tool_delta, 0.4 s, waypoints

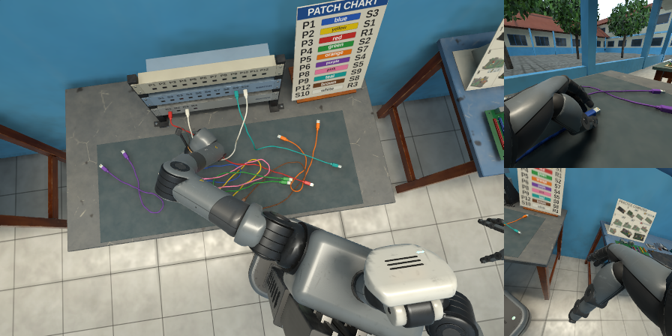R 727 972 -22, -30 95 4, 20 2 98, 96, tips 17 -13 122, 29 106 123, 6 107 125, -18 107 121. L -349 1176 240, -68 73 -6, 21 28 94, 19, tips 18 -30 123, 25 -65 125, 6 -65 124, -13 -40 66. Base. Camera 1196, 0 98 21, 100 0 0

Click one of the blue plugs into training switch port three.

R501500500t500500500i500500500m500500500r500500500 L498500503500500500493t498498500i500505500m500504500r500499499 B500500500
